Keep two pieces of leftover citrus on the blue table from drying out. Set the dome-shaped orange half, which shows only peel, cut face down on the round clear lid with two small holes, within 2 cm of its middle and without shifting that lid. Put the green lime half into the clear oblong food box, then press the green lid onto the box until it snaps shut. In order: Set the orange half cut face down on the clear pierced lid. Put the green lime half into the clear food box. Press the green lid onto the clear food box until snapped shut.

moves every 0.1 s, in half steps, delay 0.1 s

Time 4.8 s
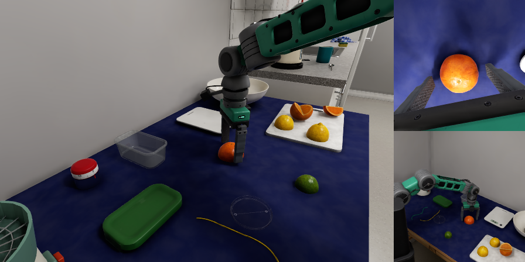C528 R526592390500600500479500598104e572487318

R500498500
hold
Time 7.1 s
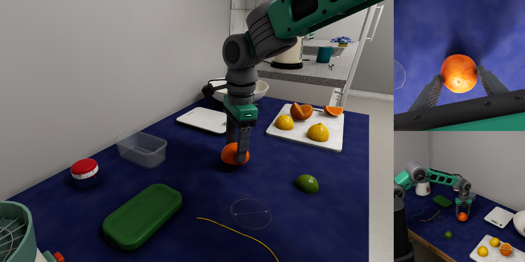C528 R527583373500600501479499598071e575474308

R507470386
R505472387
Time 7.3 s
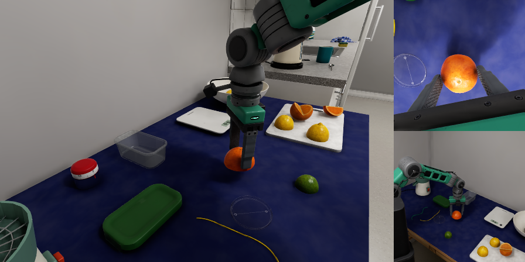C528 R527580362500600501479499598071e577467301

R506474389
R507478393
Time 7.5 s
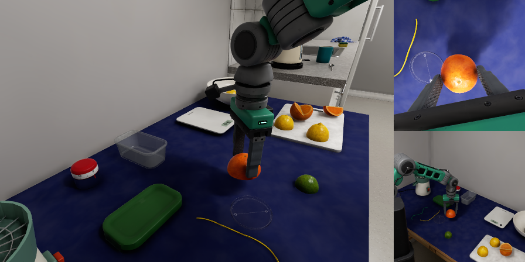C528 R528578351500600501479499598071e580462293

R506490412
R504502437
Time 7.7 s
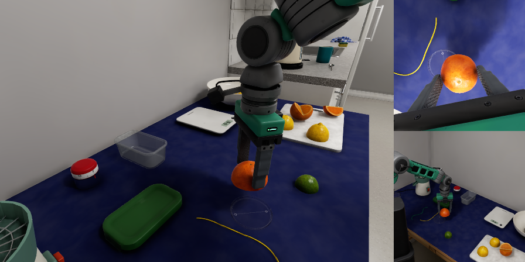C528 R529576340500600501479499598071e583457286

R501508467
hold
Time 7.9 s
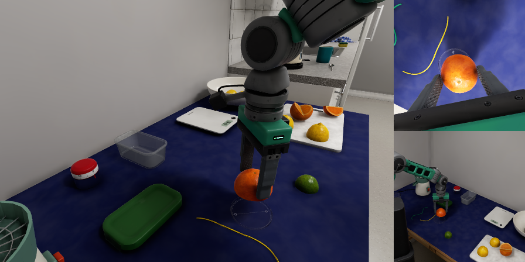C528 R529576335500600501479500598071e585456283

hold
hold
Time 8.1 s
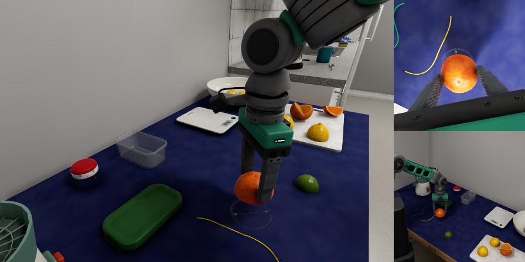C528 R529577334500600500479500598071e585456282

hold
R499522496
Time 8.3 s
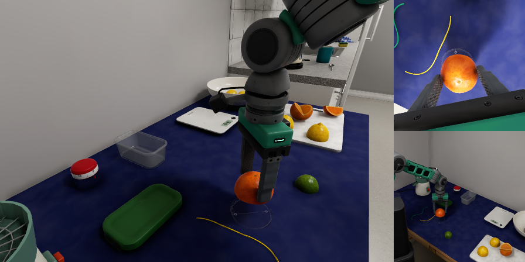C528 R529577334500600500479500598071e585456282

R500546494
R500562494
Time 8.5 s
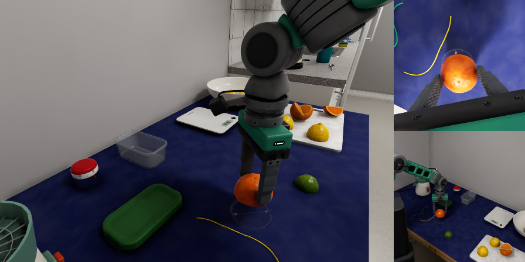C528 R529580334500600500479500598071e585456283

R501562498
R500550500
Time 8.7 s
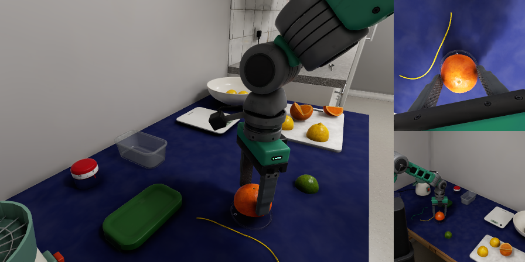C528 R529588333501600500479500598071e581459286

R500534500501500502510
R501518498500500500509
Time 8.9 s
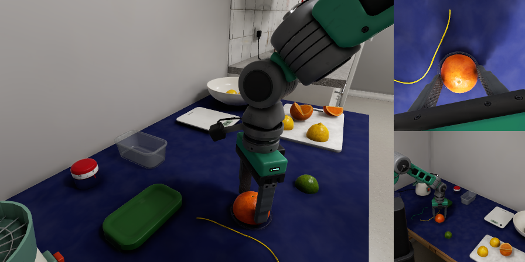C528 R529591333500600500479500598071e580460287

hold
hold
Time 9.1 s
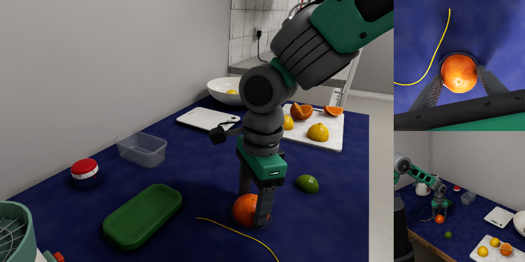C528 R529592333500600500479500598071e579460287

hold
R500498500
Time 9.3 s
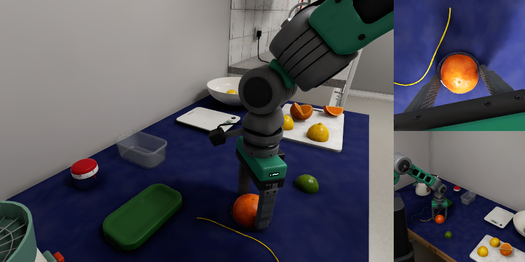C528 R529592333500600500479500598080e579461288

hold
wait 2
R502470501
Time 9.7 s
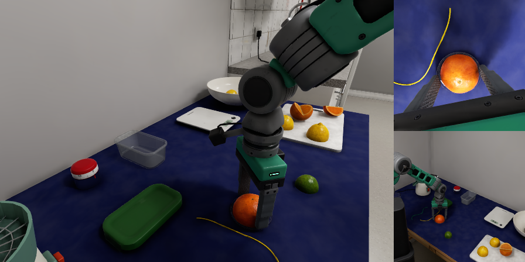C528 R529592333500600500479500598080e579461287

R508438506500500500494
R531420517
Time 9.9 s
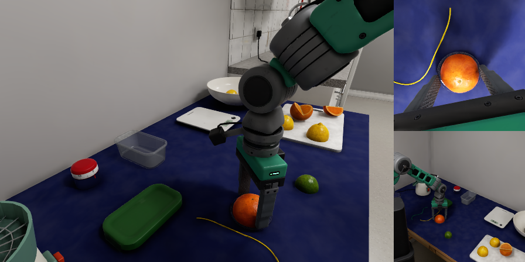C528 R529591333501600500479500598080e580460287

R557428528
R579448541
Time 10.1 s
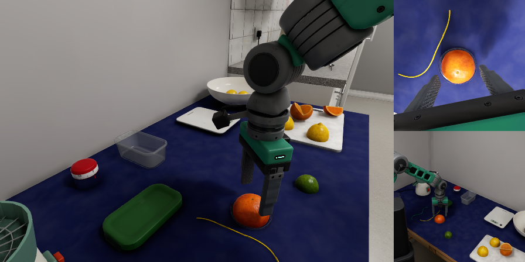C528 R532582335500600500479500598080e585457284

R591470546
R600488550
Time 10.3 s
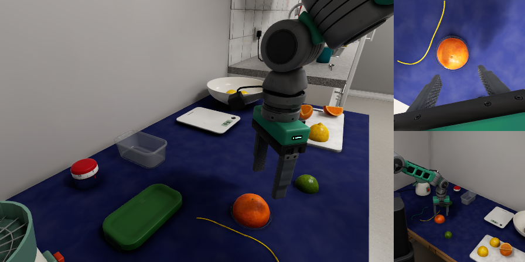C528 R539576339500600500479500598074e590454282

R600498550
R600510550
